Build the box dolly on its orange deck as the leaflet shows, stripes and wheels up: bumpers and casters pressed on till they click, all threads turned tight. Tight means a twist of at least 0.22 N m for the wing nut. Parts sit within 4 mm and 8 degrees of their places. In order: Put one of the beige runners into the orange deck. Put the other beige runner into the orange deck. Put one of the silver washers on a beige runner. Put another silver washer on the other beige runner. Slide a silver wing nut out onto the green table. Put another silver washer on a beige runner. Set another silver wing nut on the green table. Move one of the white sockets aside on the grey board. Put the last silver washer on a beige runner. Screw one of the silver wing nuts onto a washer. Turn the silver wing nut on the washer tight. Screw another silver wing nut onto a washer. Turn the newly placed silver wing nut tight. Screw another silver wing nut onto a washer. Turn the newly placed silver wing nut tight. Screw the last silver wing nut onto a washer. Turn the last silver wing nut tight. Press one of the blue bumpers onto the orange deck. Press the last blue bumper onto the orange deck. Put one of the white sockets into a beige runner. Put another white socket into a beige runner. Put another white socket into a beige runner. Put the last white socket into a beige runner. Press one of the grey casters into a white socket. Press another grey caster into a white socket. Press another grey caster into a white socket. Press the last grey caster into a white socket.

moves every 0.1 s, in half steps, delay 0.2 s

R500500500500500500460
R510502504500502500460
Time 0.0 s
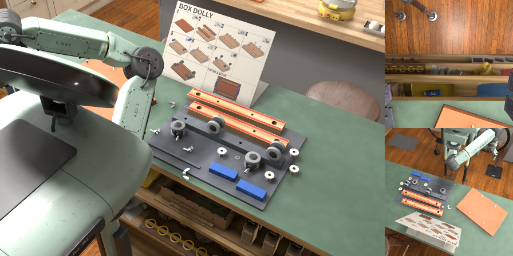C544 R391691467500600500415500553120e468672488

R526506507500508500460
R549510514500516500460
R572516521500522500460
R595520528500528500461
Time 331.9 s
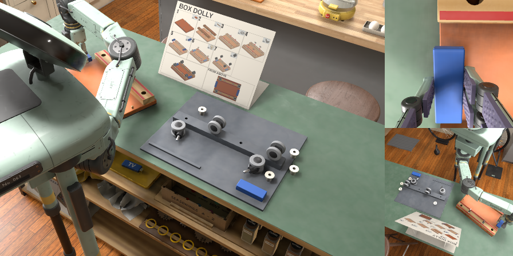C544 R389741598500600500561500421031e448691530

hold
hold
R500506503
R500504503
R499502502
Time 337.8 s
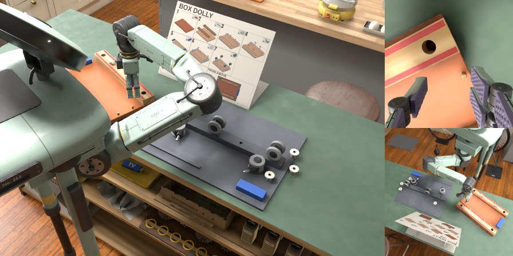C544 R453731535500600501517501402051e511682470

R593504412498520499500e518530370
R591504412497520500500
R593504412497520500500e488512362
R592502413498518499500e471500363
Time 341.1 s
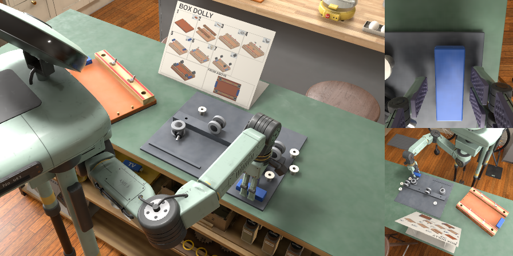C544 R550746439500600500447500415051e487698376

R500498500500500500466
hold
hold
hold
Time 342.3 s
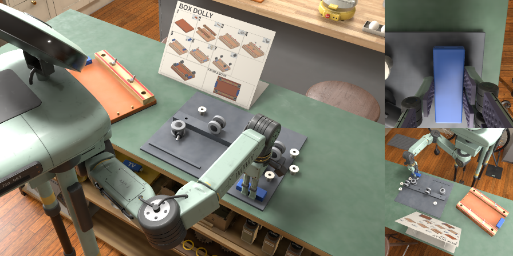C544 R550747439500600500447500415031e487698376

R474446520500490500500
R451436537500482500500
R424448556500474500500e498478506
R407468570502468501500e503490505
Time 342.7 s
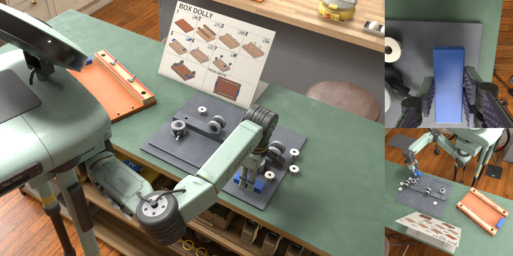C544 R546739443500600500451500413031e487694376

R397484578502464501500e509492511
R393492579500462503500
R392498581500462503500
R395500581500462503500
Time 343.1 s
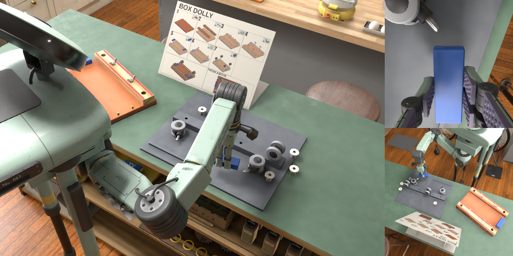C544 R526732458501600500473500404031e487690378

R396500579502462501500
R395500581502462501500
R393500582500462503500
R392500584500462503500e554476584
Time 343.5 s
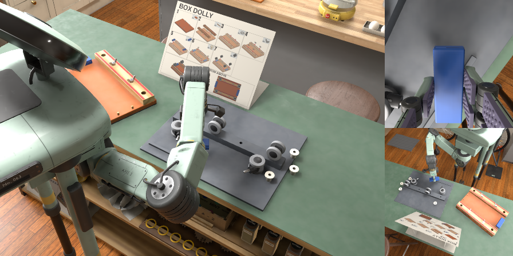C544 R504732475501600500501500400031e493687385

R392498584502462501500e553476600
R395500581502462501500e561496618
R392500581500462503500e558498637
R396502579502462504500e549510650
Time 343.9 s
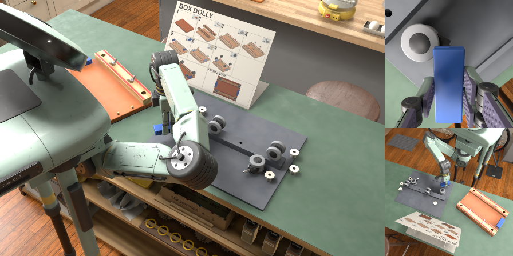C544 R481732492501600499529499404031e503680403

R400504575502466501500e532502648
R409508567502468501500e519506642
R435512550502476501500e514524611
R464514529502488501500e508524563
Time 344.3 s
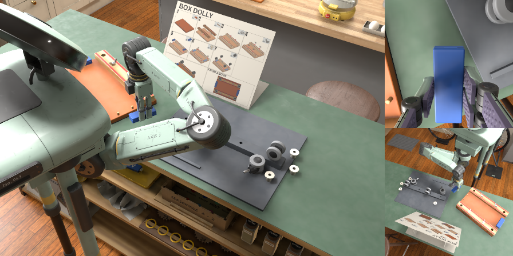C544 R459732509501600499554499416031e514680434

R484510512
R495502503
hold
hold
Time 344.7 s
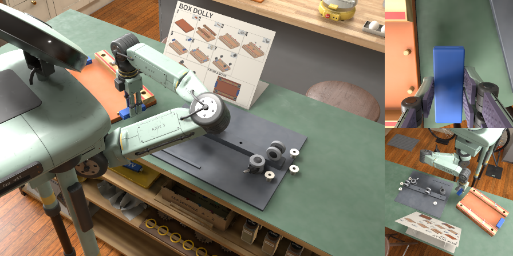C544 R452735514501600500561500421031e515683451

hold
R491504513499500502500
R481508528
R468514546499500504500
R462518555e492516578
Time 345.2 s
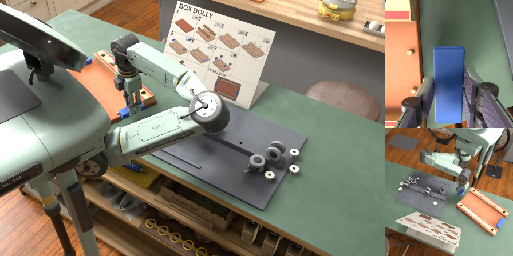C544 R451735516500600499561500420031e515683452

R470522543500500503500e499538571
R482524524e501536544
R495514509e501516514
R499508502500500500500
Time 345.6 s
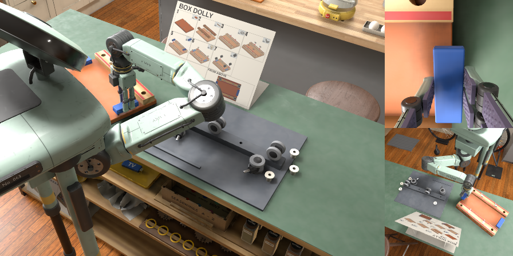C544 R444740526498600498561500421031e514686467

R500508500
R500512500
hold
hold
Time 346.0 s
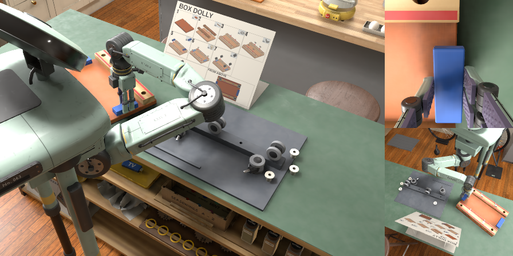C544 R444742527498600498561500420031e514688469

hold
R500510500
R500520500
R500522500
R500526500
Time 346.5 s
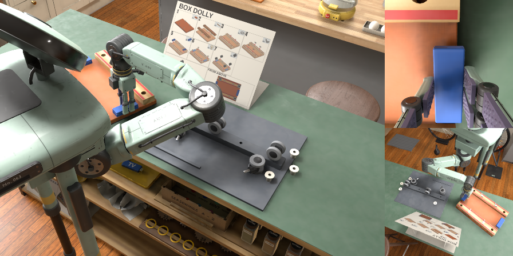C544 R444743526498600499561500421031e514688469

R502520501
R503510500
R503502500
R503496500
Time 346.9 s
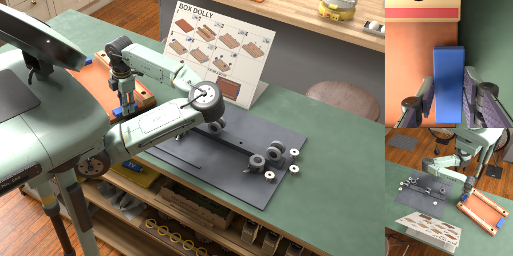C544 R444744526499600499561500420031e514688469

R503494500
hold
hold
R500498500
R502500501499500502511
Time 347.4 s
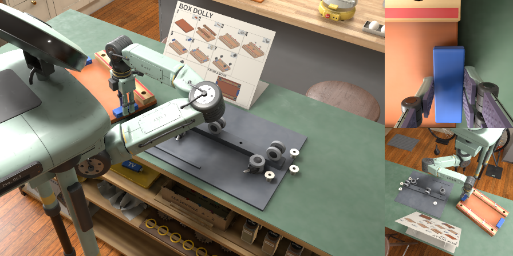C544 R444744526498600499561500421031e514688469

hold
R500502500
hold
hold
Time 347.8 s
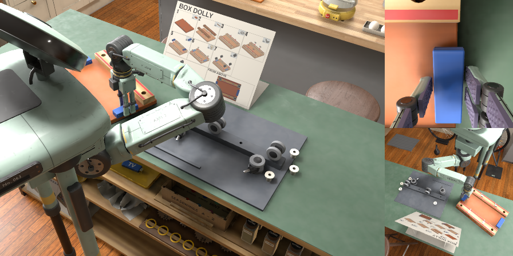C544 R444744527498600499561500421042e514688469

hold
R501486498
R506472500
R523456501
R546446503
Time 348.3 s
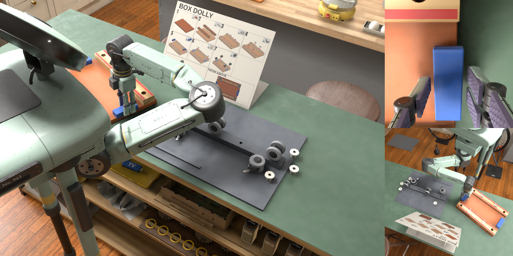C544 R444742526498600499561500421043e514688469

R575456502e514508454
R601472503e519520442
R616490504501500498500e520530438
R616504504e510510437
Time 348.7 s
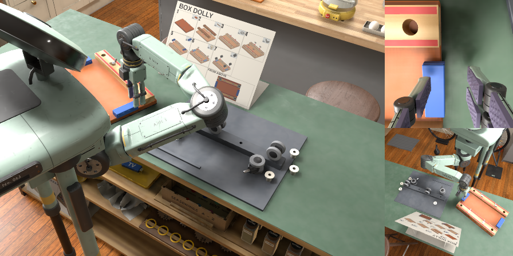C544 R457733527498600499561501421042e515687462

R619510504500500497500e503494436
R618512505
R619514504501500496500
R616514504
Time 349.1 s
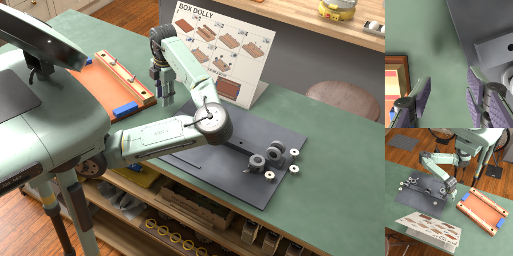C544 R479733527498600499561501421042e518690448

R608512504e500500473
R592510504e494482479
R570508503e496486486
R543506503
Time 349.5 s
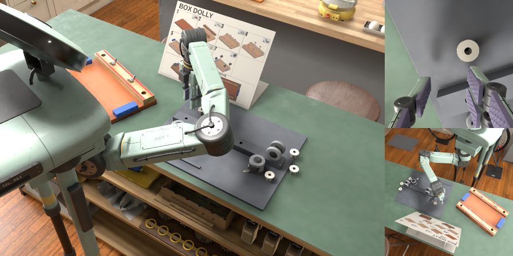C544 R506735528499600500561500421042e519693441

R519504503
R504500501
R500500500501500498500
hold
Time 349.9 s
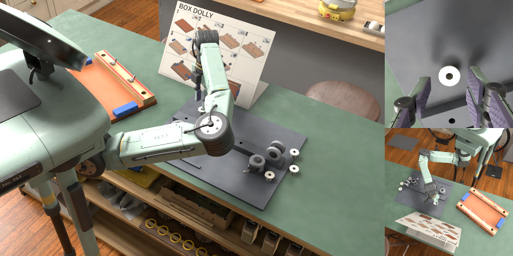C544 R514737528499600500561500421042e518691440

hold
hold
R497514500
R497528500
R500534500
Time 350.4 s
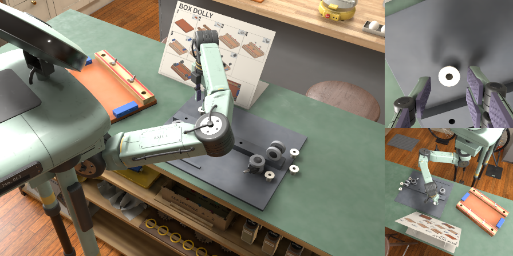C544 R514737528500600500561500421043e518691439

R500530500
R500518500
hold
hold
